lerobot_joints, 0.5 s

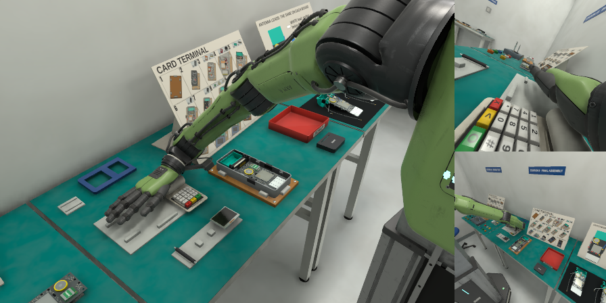R joints -36 53 41 65 56, 199 -560 804, 43 22 -88, 89 8 45, 28, tips 55 104 74, 27 141 100, 5 153 102, -18 144 97. Torso joints 772. Base. Camera 455 33 1443, -53 -63 -57, -76 65 0
{"j1.pos": -36.0, "j2.pos": 53.3, "j3.pos": 41.4, "j4.pos": 64.9, "j5.pos": 56.1, "grip.pos": 29, "thumb_x.pos": 55.3, "thumb_y.pos": 103.8, "thumb_z.pos": 74.2, "index_x.pos": 26.6, "index_y.pos": 140.8, "index_z.pos": 100.4, "middle_x.pos": 4.6, "middle_y.pos": 153.5, "middle_z.pos": 101.8, "ring_x.pos": -17.8, "ring_y.pos": 144.4, "ring_z.pos": 97.5, "t1.pos": 772.2, "forward.pos": 0.0, "left.pos": 0.0, "turn_left.pos": 0.0}

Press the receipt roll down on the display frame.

{"j1.pos": -36.2, "j2.pos": 53.2, "j3.pos": 41.6, "j4.pos": 64.4, "j5.pos": 56.1, "grip.pos": 28, "thumb_x.pos": 55.0, "thumb_y.pos": 103.9, "thumb_z.pos": 74.3, "index_x.pos": 26.4, "index_y.pos": 140.0, "index_z.pos": 100.2, "middle_x.pos": 4.5, "middle_y.pos": 153.2, "middle_z.pos": 102.3, "ring_x.pos": -17.8, "ring_y.pos": 144.5, "ring_z.pos": 97.4, "t1.pos": 771.8, "forward.pos": 0.0, "left.pos": 0.0, "turn_left.pos": 0.0}
